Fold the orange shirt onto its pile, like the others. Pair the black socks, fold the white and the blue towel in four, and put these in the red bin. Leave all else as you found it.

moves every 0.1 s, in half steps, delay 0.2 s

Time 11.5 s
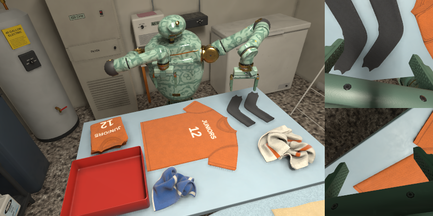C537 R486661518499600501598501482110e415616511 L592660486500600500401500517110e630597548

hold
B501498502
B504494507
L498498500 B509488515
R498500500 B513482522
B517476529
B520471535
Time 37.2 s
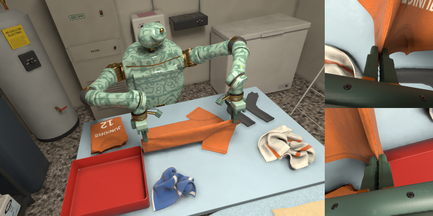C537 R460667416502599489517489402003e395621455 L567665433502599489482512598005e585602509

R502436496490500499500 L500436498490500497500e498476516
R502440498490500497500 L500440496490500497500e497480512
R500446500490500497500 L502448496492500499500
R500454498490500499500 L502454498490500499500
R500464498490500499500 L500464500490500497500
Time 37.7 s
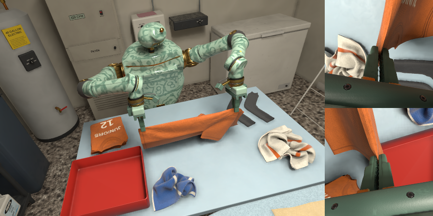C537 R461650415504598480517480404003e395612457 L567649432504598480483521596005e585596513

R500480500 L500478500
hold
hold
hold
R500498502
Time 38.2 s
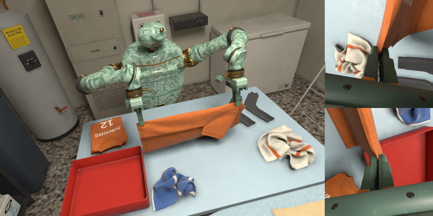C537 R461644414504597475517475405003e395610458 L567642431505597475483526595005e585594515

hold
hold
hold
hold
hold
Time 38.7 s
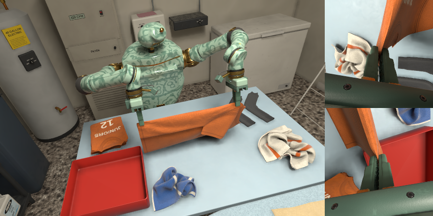C537 R461644414504597475517475405003e395610458 L567643431505597475483526595005e585594515

hold
hold
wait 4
R498478502496500498500 L500480502496500500500
R498458502492500499500e502484504 L500458502494500499500
R498440502490500499500 L498440502492500499500
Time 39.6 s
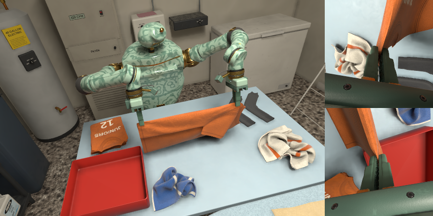C537 R461644414504597475517475405003e395609458 L567642431505597475483526595005e585594515

R500432502492498499500 L498432502492500499500
R500424502492500499500 L500426500492500499500
R500420504492500499500 L500420502492500497500
R498420504490500499500 L500420502492500497500e490486501
R498420502490500497500 L498420500492500499500e490490497
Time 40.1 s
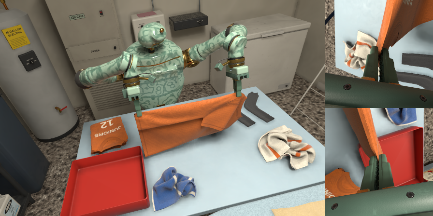C537 R461627414506595468517467407003e397600462 L567626431505595468483533593005e582588518

R500424500492500497500 L500426500492500499500e486486497
R500430502492500499500 L498430500492500499500e486486497
R500442502490500499500 L500442500492498497500e492494497
R498454502490500499500 L500454502492498497500e494496499
R498474500 L500474502494500499500e498496502
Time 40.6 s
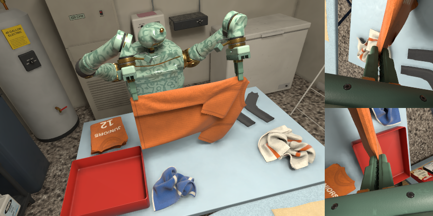C537 R461608414507592461516460410003e400590467 L567607431507592461484539590005e579585517

hold
hold
hold
hold
hold
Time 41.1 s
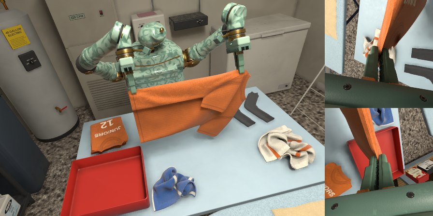C537 R461603414508590458516457411003e400588468 L567602431507591458484543589005e579584518

hold
hold
hold
hold
hold
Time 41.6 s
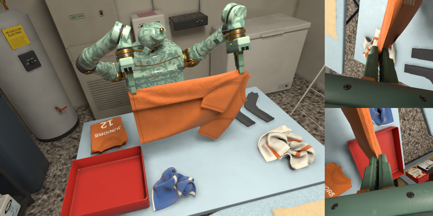C537 R461603414508590458516457411003e400588468 L567602431507591458484543589005e579584518

hold
hold
hold
hold
hold
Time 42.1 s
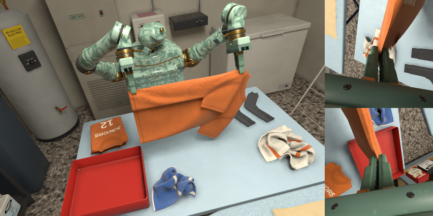C537 R461603414508590458516457411003e400588468 L567602431507591458484543589005e579584518

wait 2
R500500504 L498500504
R498506516502500500500 L498506516502500500500
R493516533504500502500 L495514533504500502500
R491522547506500501500 L491522547506500501500
R490526553508500501500 L490526553506500501500
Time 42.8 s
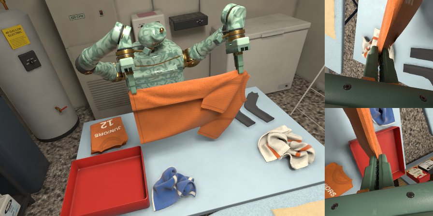C537 R460605417507591459517459411003e398589468 L566604434507591459484541590005e581585520

R490530557508500501500 L490528557506500501500
R490532561506500501500 L488532562508500501500
R488534562506500501500e473520495 L488534562508500501500
R488534562508500501500 L488534562508500501500
R490536555510500501500 L490534557508500501500e523518530
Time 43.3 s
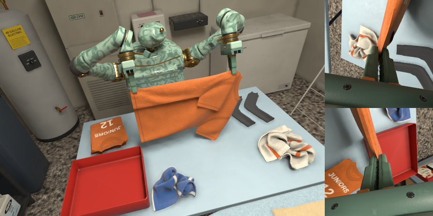C537 R458613432506593464517464408003e390592467 L564612449506593465483536592005e588587530

R490536555510500501500 L490536555510500501500
R490538555510500501500 L492536555510500503500
R490540555510500503500 L490538555510500503500
R492542555510500503500 L490540555510500501500
R492540553510500501500 L492542553510500501500
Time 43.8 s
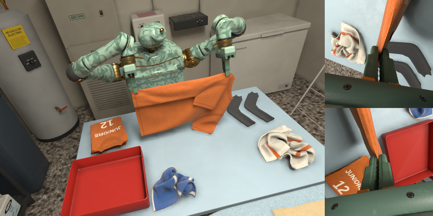C537 R455623447505596472517471406003e385598466 L561622463505596472483529594005e594591539

R489542551510500501500 L490544553510500503500
R489544551510500503500 L490544553510500503500e518526520
R492546553510500503500 L492544553510500501500e518528518
R492548553510500501500 L492548555510500501500
R490552553508500501500 L490552555510500501500
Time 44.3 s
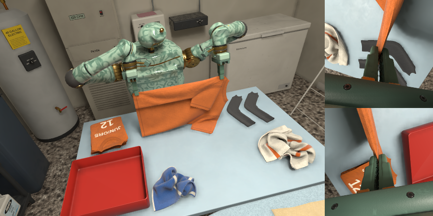C537 R452635460504598480517480404003e382605464 L559634477504598480482520596005e598597545

R490554555508500503500 L490554555508500503500
R492554553510500503500e508546483 L490552553508500503500
R491550549510500501500 L491548549508500501500
R492542541508500501500 L492540541510500501500
R493532533508500501500 L493532533510500501500
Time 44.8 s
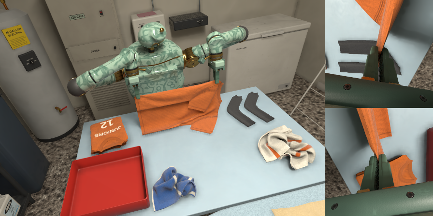C537 R450649474502599488518487402003e383616460 L556647491502599487482513597005e603606551

R498518520 L496518521
hold
R498500502
hold
hold
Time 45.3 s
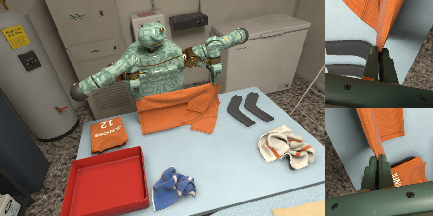C537 R449653478502600491518491402003e383620459 L555652495502600492482509598005e603608552

hold
R500500500
hold
R500500500
hold
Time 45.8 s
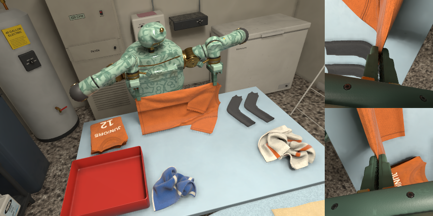C537 R449653478502600491518491402003e383620459 L555652495502600492482509598005e603608552

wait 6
R500498498502500502500 L500500500
R501500490504500502500 L503502490504500502500
R504504477506500501500 L504504477506500501500e498494478
R505506467508500501500 L505506467508502501500
R506506463508500501500 L506506463508502501500
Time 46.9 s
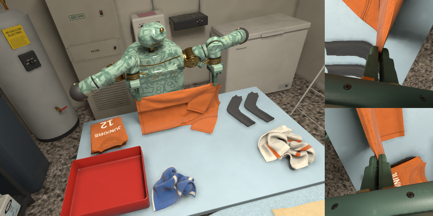C537 R450654476501600494518494402003e383620459 L556652493501600494482506598005e603607550

R506506463508500501500 L508506463506500503500
R504508465508500501500 L506510465506500503500
R505516467508500501500 L507516469508500501500
R503522472510500503500 L505522473510500501500
R503530476510500503500 L504532477510500503500
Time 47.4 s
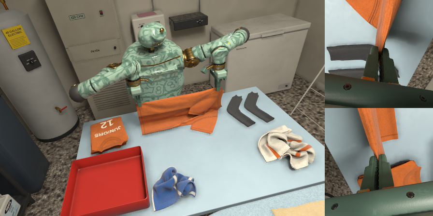C537 R451657466500600502518502402003e382622459 L558655483499600502483498598005e601603541

R504538479510500501500 L504540479510500503500
R504546479512500501500 L504544479510500501500
R504548477512500503500 L504546479512500501500e494512460
R504548477510500503500 L504546479512500503500e494516460
R504546477510500501500 L504546477510500503500e492518459
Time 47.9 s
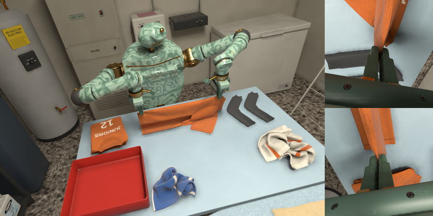C537 R452667460497599513518513403003e383628458 L559666477498599512483487598005e599604532

R504544477512500501500 L504542477512500503500
R503544476514500503500 L503542476514500503500
R505542473514500503500 L505542475514500503500
R505540473514500503500 L505542473514500503500
R505536473514500503500 L505536473514500503500
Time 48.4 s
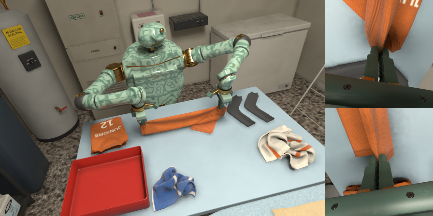C537 R454679454495597525517525405003e386634457 L560678471495597525483475595005e595608520

R503534474516500502500 L503532474514500503500
R505528471514500503500 L505526471512500501500
R505522469510500503500 L507522469510500501500
R507518467508500501500 L507520467508500501500
R506516465508500501500 L506518465508500501500
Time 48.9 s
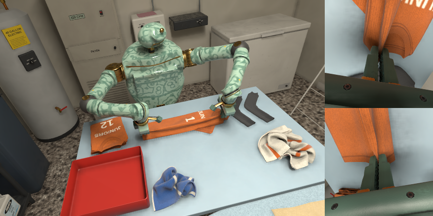C537 R455688446493592537517538409003e392636455 L561686463493593537484463591005e589612508

R507514467508500501500 L507514467508500501500
R505512469508500501500 L507514469508500501500
R503512476508500501500 L505512473508500501500e477530468
R504510479508500501500 L504508479508500501500e481530474
L503504490
